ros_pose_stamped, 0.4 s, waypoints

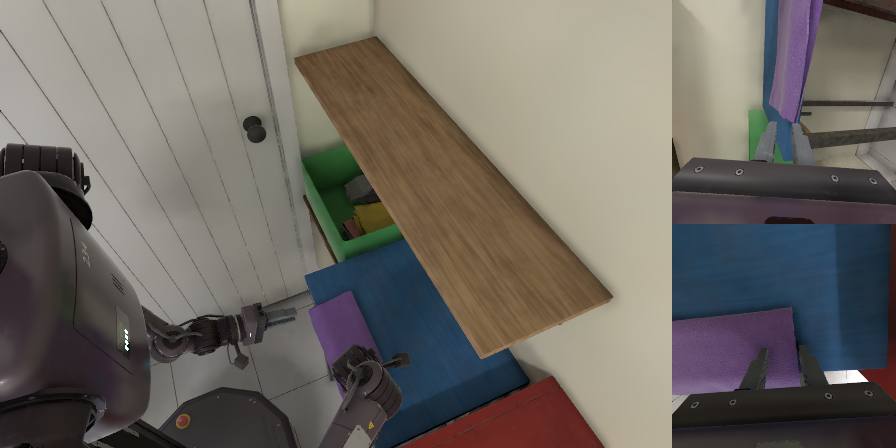R 470 -98 823, 18 10 -98, -3 -99 -11, 38. L 365 124 830, 96 0 -27, -27 0 -96, 18. Base. Camera 335 -364 1800, 20 58 -79, 93 -38 -5
right_pose: {position: {x: 0.4700, y: -0.0984, z: 0.8230}, orientation: {x: -0.995, y: 0.021, z: -0.088, w: 0.052}}
right_gripper: {position: 0.0379}
left_pose: {position: {x: 0.3650, y: 0.1243, z: 0.8298}, orientation: {x: -0.564, y: 0.565, z: -0.427, w: 0.426}}
left_gripper: {position: 0.0181}
base: {forward: 0.0000, left: 0.0000, turn_left: 0.000}

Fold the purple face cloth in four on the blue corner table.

right_pose: {position: {x: 0.4712, y: -0.0981, z: 0.8195}, orientation: {x: -0.995, y: 0.021, z: -0.088, w: 0.053}}
left_pose: {position: {x: 0.3652, y: 0.1243, z: 0.8298}, orientation: {x: -0.564, y: 0.565, z: -0.427, w: 0.426}}
